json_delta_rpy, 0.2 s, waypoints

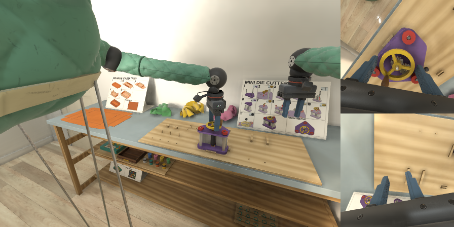R 686 -567 192, 0 0 -100, -31 95 0, 35. L 617 -272 135, 0 0 -100, 89 45 0, 81. Base. Camera -77 -389 458, 84 41 -36, 42 -91 -5

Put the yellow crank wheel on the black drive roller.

{"right": {"position": {"x": 0.3, "y": 0.1, "z": 0.0}}, "left": {"position": {"x": 0.1, "y": -0.2, "z": -0.3}}}
